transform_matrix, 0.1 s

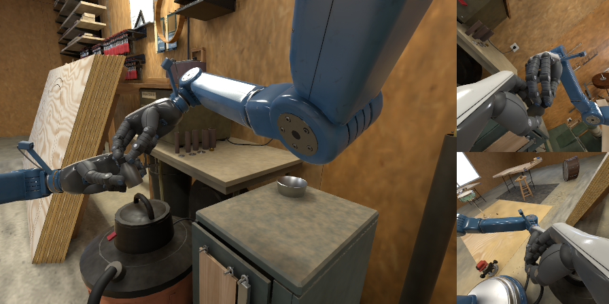R 594 94 176, -74 13 -66, 36 91 -23, 13, tips 19 49 175, 33 78 176, 10 89 180, -14 61 80, -32 60 72. L 592 92 128, -46 -89 4, -88 46 -11, 32, tips 18 -41 176, 34 -94 177, 9 -94 178, -15 -61 80, -31 -59 72. Camera 53 -195 345, 96 5 -26, 6 -100 3
right matrix: -0.566 0.357 -0.743 0.594 0.404 0.906 0.127 0.094 0.719 -0.229 -0.657 0.176; gripper: 0.013; thumb: 0.019 0.049 0.175; index: 0.033 0.078 0.176; middle: 0.010 0.089 0.180; ring: -0.014 0.061 0.080; little: -0.032 0.060 0.072
left matrix: -0.085 -0.882 -0.464 0.592 0.084 0.458 -0.885 0.092 0.993 -0.114 0.036 0.128; gripper: 0.032; thumb: 0.018 -0.041 0.176; index: 0.034 -0.094 0.177; middle: 0.009 -0.094 0.178; ring: -0.015 -0.061 0.080; little: -0.031 -0.059 0.072

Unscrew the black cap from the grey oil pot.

right matrix: -0.569 0.358 -0.741 0.595 0.403 0.906 0.128 0.094 0.717 -0.225 -0.660 0.175; gripper: 0.014; thumb: 0.018 0.048 0.175; middle: 0.010 0.090 0.180; ring: -0.014 0.062 0.079; little: -0.031 0.060 0.072
left matrix: -0.087 -0.881 -0.464 0.592 0.085 0.458 -0.885 0.092 0.993 -0.116 0.036 0.130; gripper: 0.017; thumb: 0.027 -0.072 0.166; index: 0.032 -0.076 0.172; middle: 0.008 -0.082 0.174; ring: -0.015 -0.062 0.079
